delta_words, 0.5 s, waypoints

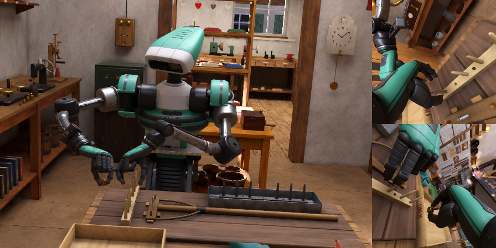R -244 537 1519, 21 82 -53, 88 -39 -25, 5, tips 14 32 124, 16 61 125, 7 44 67, -10 41 59, -22 41 54. L -163 569 1627, 0 91 -41, 100 0 0, 47, tips 15 -16 124, 24 -77 126, 6 -77 125, -10 -40 66, -21 -39 60. Base. Camera 689, 1 21 98, 100 -5 0

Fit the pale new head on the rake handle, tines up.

R right 0 close 5t500505499i500497499m500500500r500500500l500500500 L left 2 down 84 near 5 tipaway 0 open 1t500500500m500500500r500500499l500500500 B500500500
